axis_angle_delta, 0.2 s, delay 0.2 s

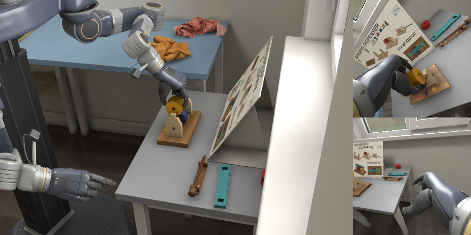R 406 -161 134, 7 70 -71, 97 11 20, 53, tips 15 0 124, 15 93 125, 6 43 74, -10 41 66, -21 40 59. L 395 256 136, -2 9 -100, -96 -26 0, 34, tips 14 -12 124, 15 -78 125, 6 -45 63, -10 -43 56, -22 -41 51. Base. Camera 1034 -723 895, -45 69 -57, 86 51 -5

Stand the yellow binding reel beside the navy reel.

right position: 0.0 0.0 0.0; rotation: 1.00 0.05 -0.03 0.1; gripper: 5.3; thumb: 0.0 0.0 0.0; index: 0.0 0.0 0.0; middle: 0.0 0.0 -0.1; ring: 0.0 0.0 0.0; little: 0.0 0.0 0.0
left position: 0.2 0.0 -2.8; rotation: -0.96 -0.26 0.12 4.5; gripper: 1.9; thumb: 0.1 -1.7 -0.2; index: 0.2 1.6 -0.3; middle: 0.0 0.0 0.0; ring: 0.0 0.1 0.0; little: 0.1 0.1 0.0
base: 0.0 0.0 0.0
